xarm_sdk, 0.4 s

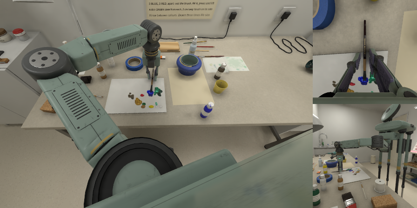R 712 -179 30, 0 0 -100, -39 -92 0, 24. Base. Head -20 57. Camera 222 -24 534, 51 -19 -84, -34 -94 0
arm.set_servo_cartesian([712.0, -179.3, 29.6, 180.0, -0.3, -22.9])
arm.set_gripper_position(169)
base.move(0.0, 0.0, 0.0)
head.move(-20.1, 57.2)

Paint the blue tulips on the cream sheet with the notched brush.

arm.set_servo_cartesian([712.1, -179.2, 21.2, 180.0, -0.2, -22.9])
base.move(-0.1, 0.1, 0.0)
